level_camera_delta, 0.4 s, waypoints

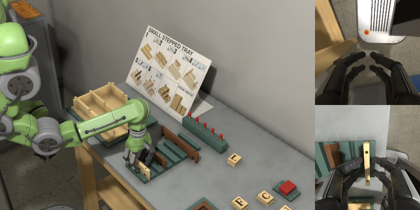R -71 1129 1117, 0 100 0, -77 0 -63, 21, tips 19 -18 147, 18 18 147, -18 18 147, -18 -18 147. L -510 1350 1390, 0 100 0, -91 0 -41, 9, tips 18 13 147, 18 -12 146, -18 -12 147, -18 13 146. Base. Camera 1980, 0 61 79, 100 0 0

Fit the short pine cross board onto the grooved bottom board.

R500500500500500500479t500510500i500491500m500490500r500508500 L500500500500500500501t500500500i500500500m500500500r500500501
